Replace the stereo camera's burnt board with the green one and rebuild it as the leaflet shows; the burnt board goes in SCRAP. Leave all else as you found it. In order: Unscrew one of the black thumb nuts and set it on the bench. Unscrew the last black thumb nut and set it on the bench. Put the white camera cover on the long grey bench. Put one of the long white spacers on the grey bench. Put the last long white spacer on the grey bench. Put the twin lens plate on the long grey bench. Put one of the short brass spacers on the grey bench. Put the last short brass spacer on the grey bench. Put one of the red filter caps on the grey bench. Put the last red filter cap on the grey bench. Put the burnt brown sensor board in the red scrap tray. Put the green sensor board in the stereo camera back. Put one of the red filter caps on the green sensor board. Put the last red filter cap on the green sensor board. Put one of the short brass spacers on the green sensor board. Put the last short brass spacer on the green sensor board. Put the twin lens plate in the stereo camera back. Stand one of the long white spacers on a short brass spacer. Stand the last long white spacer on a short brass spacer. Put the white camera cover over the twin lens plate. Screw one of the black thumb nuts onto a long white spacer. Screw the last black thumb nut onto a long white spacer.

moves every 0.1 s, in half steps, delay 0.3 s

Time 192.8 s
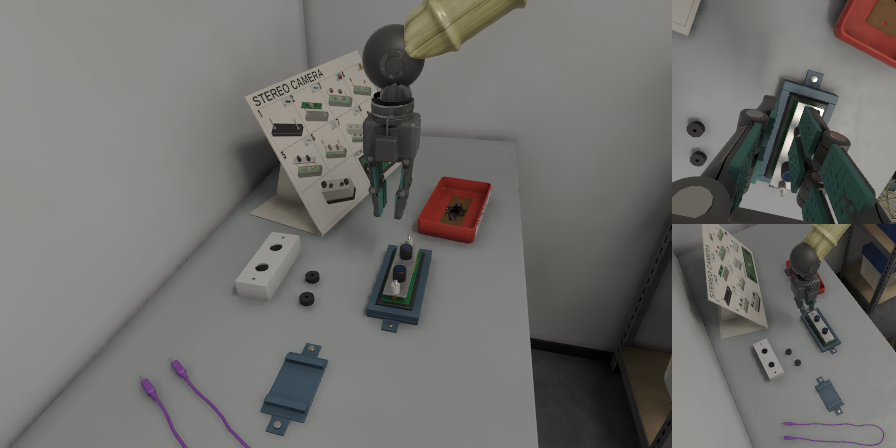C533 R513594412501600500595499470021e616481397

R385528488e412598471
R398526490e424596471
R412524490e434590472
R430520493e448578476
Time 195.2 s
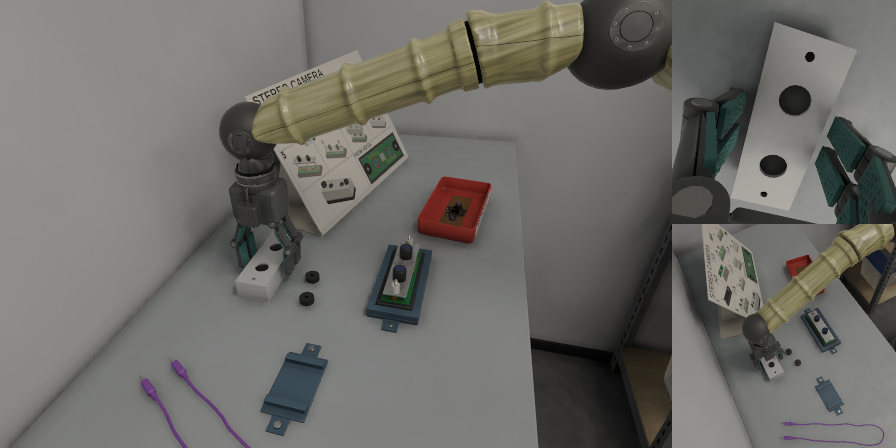C533 R465616407500600500596500471073e580526386

R500498500500500500495
hold
hold
hold
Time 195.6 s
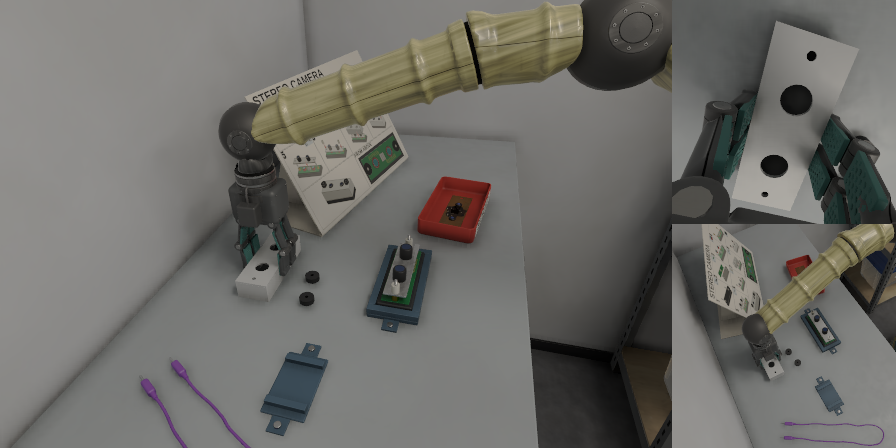C533 R465616406500600500596500471055e580527386

hold
hold
R500498500
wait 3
R506488499
R514476496
R537462492
R562458486
R587452482e568384520
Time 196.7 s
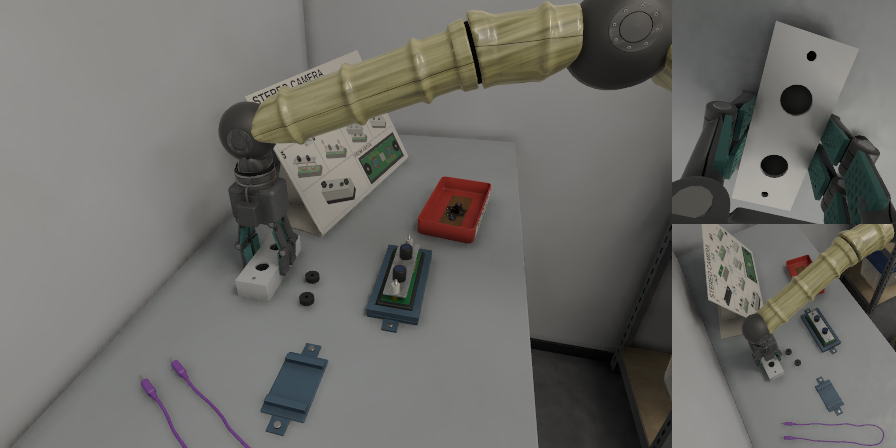C533 R466614406500600500596500471055e581523386

R606452478e580380520
R615450474e585384514
R616450472e589394507
R611452475e586406504
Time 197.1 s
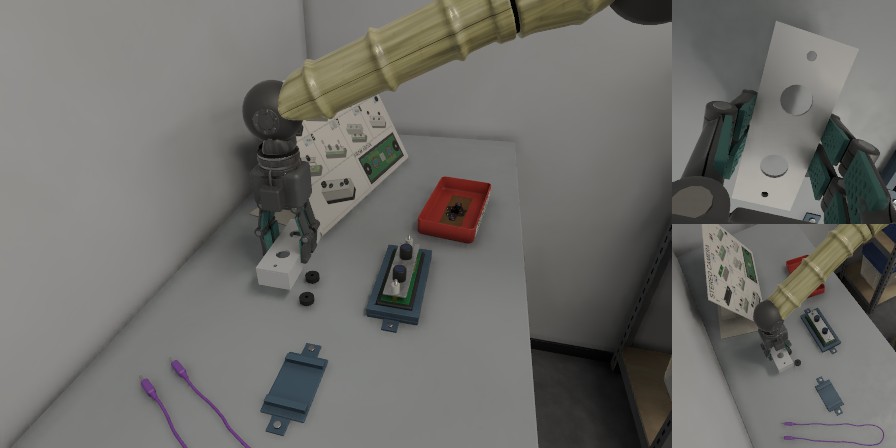C533 R481605403499600500596501471055e595499389

R606458478e581420502
R594472481e570436500
R580488482e556454499
R556520487e527480502
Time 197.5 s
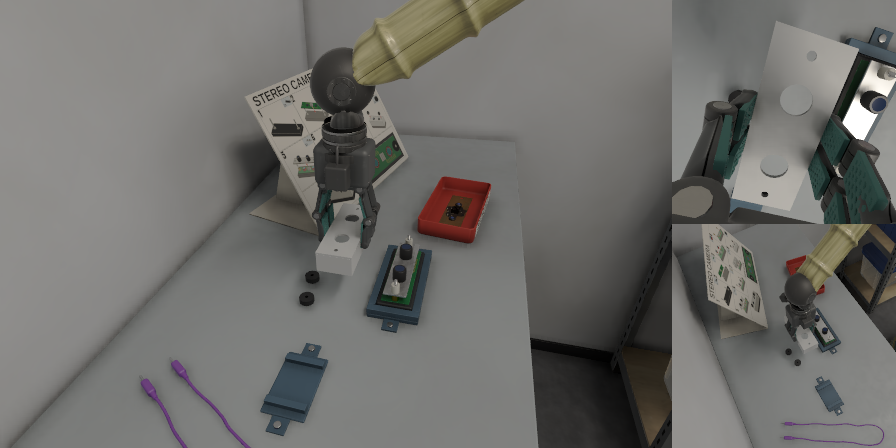C533 R506595398499600500596501471055e615477390

R533550492e500502504
R514560496e484516508
R504552500
R500532500
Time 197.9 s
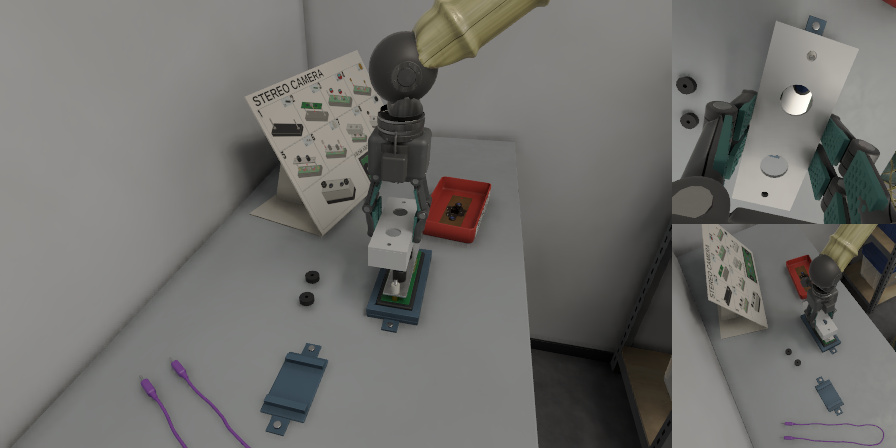C533 R521596395500600500596500471055e621471390

R502520499
hold
R500502500
hold
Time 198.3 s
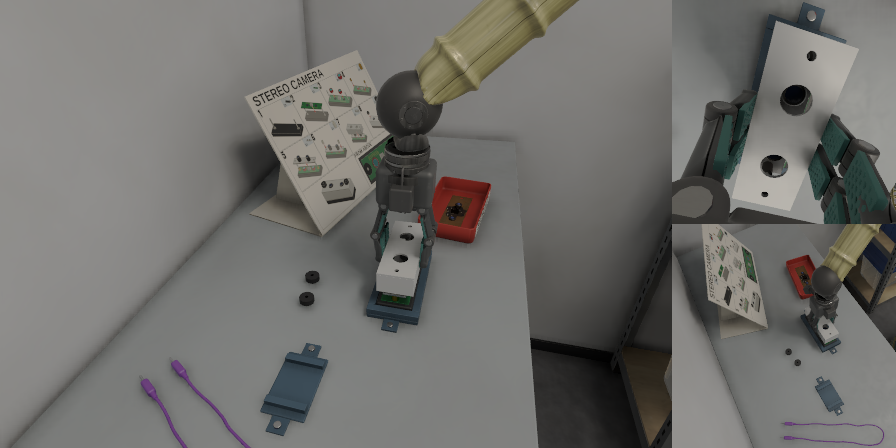C533 R522606395500600500596500471055e618474391

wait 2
R499502498
R499504498
R500508500
R500508500
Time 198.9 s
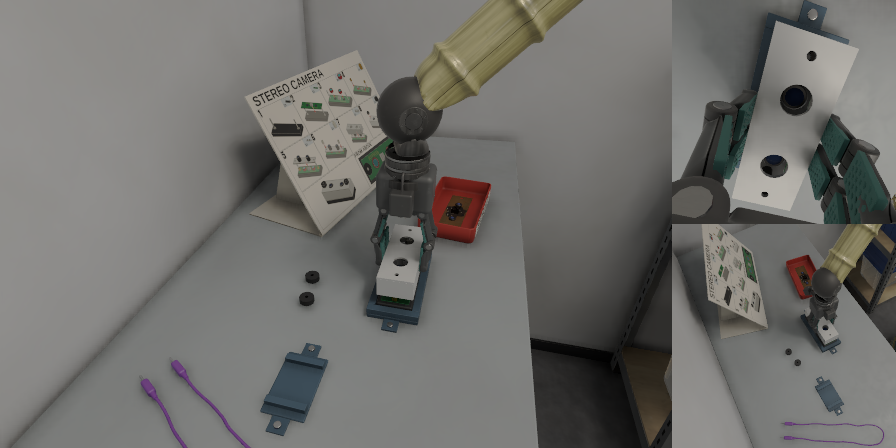C533 R522606395500600500596500471055e618475391

R500508500
R500506500
R499506498
R499506498
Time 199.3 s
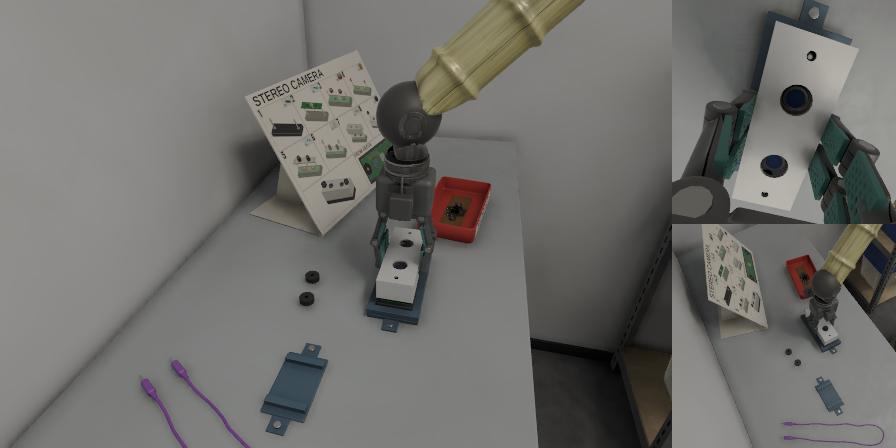C533 R522608395500600500596500471055e617476391

R500508500
R502506499
hold
hold
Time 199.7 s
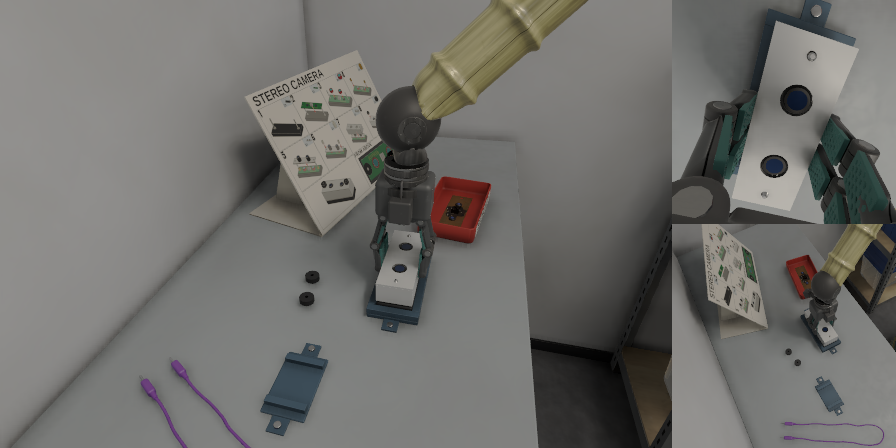C533 R522610395500600500596500471055e616476391

R500502500
hold
R500502500500500500510
hold
hold
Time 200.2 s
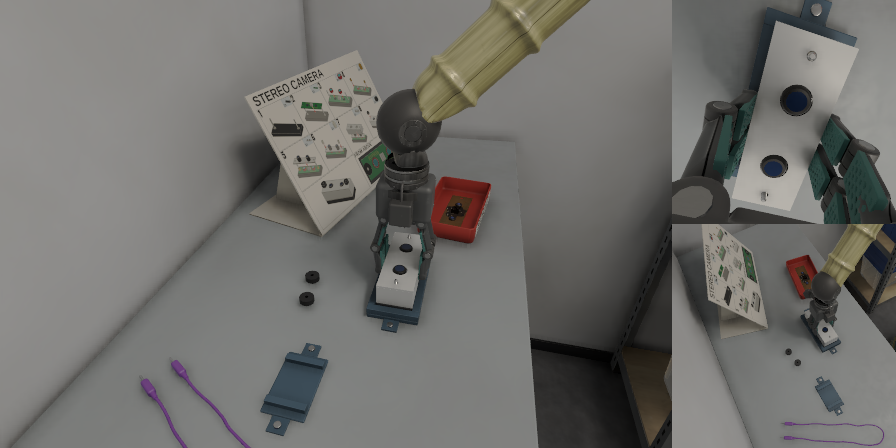C533 R522610395500600500596500471055e616476391

hold
R500492500
R500480500
R499462498500498500500
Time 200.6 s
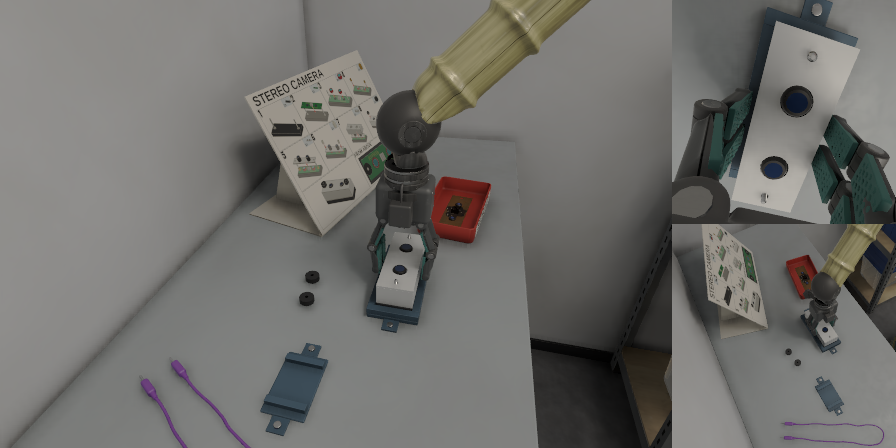C533 R522611395500600500596500471065e616477391

R496438498500496500500e527478502
R489428497500484500500e527482509
R474440495500462500500e513500518
R453466491500436500500e493526530
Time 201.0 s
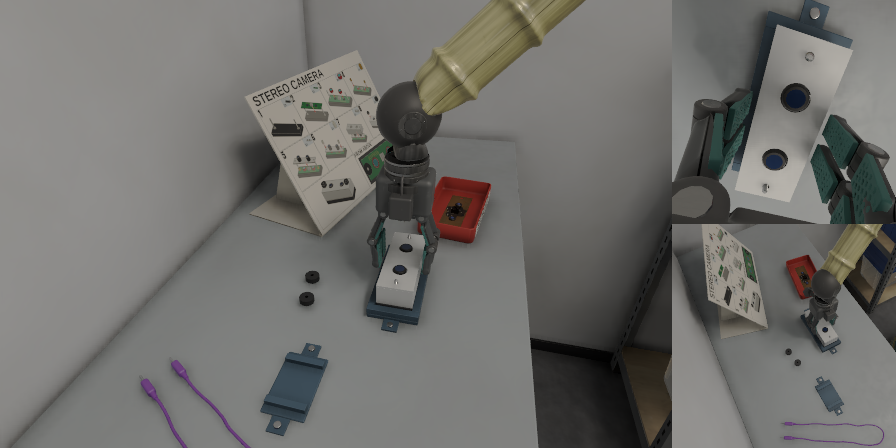C533 R522605395500600500596500472065e619473391

R436494487500414500500e471552541
R428512485500400500470e456568543
R425520485500396500500e450576537
R424522483500396500500e448578529
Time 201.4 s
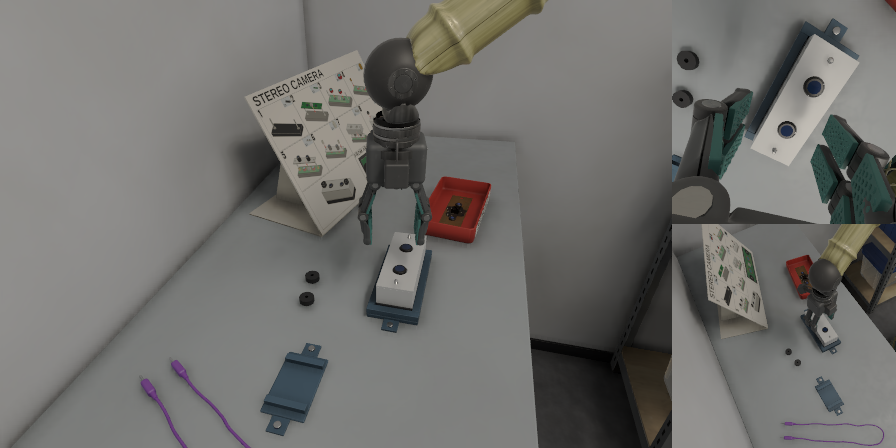C533 R514594393500600500600500508065e618478397

R424520483500396500500e447578520
R428522485501398502500e449576512
R432526485499404503500e452574506
R443532488501422502500e456568501
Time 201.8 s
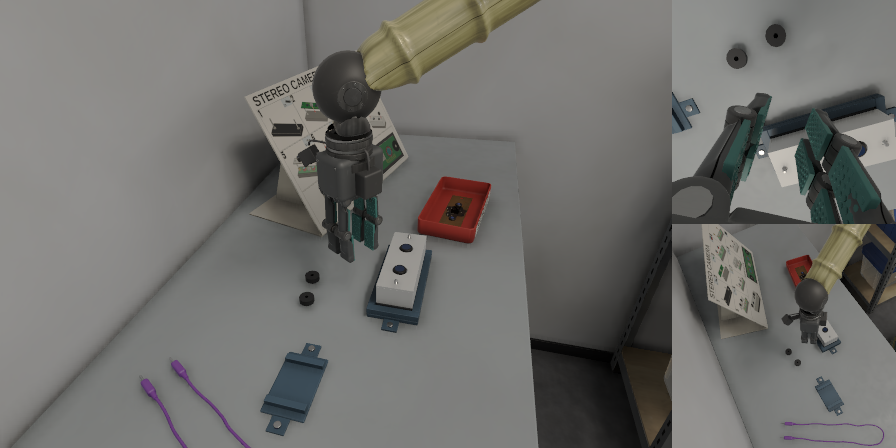C533 R498598389501600500564500577035e607495403

R462542491501446502500e467552499
R480542494500468500500e478536499
R492530498500486500500
R497516499
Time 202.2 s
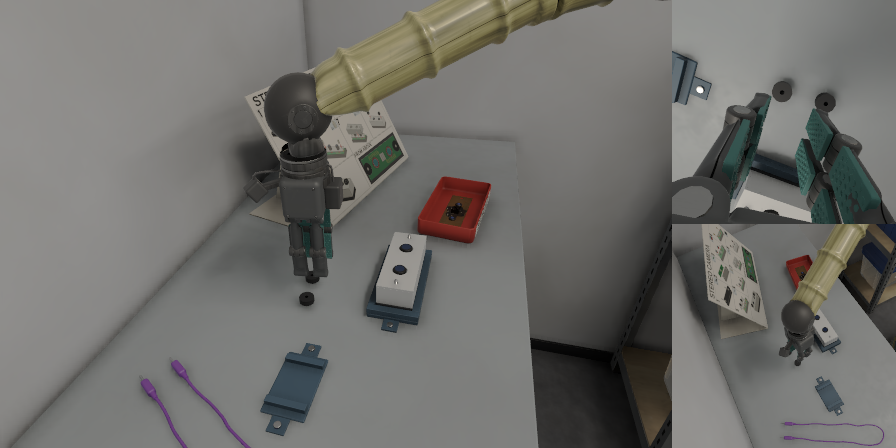C533 R484604387501600500504500600035e597510404

hold
hold
hold
hold
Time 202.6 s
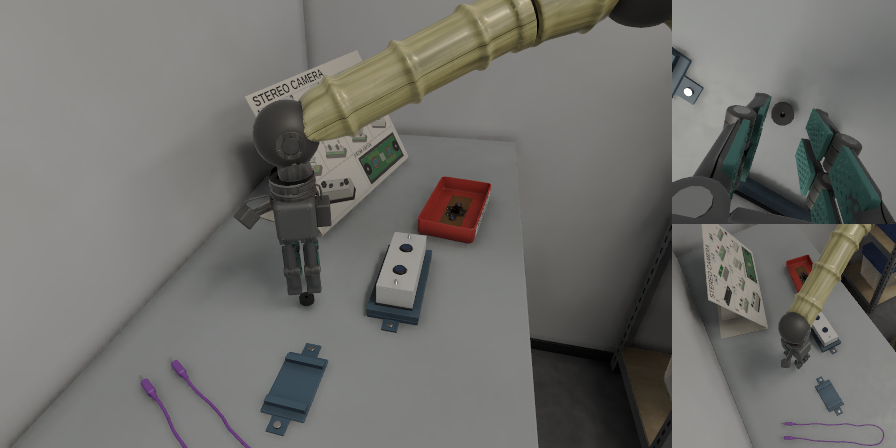C533 R483610386501600500494500600035e595513404

R500510500
R502522499
R501534497
R499538498
